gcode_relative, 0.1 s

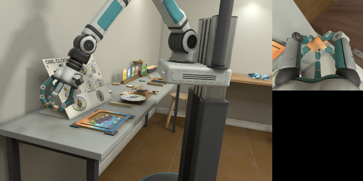R 599 348 128, 39 25 -88, 89 -34 30, 51, tips 0 -31 147, 33 -12 146, 20 28 146, -20 29 146, -32 -11 146. Base. Camera 336 1146 388, -5 -97 -23, -100 3 6

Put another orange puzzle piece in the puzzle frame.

G91 G1 X-0.6 Y0.8 Z-0.6 A0.0 B0.0 C0.0 S36.6
M100 (thumb) 0.0 -0.1 -1.1
M100 (middle) 1.2 0.0 0.2
M100 (ring) -2.0 0.3 0.4
M100 (little) 0.0 1.1 0.8
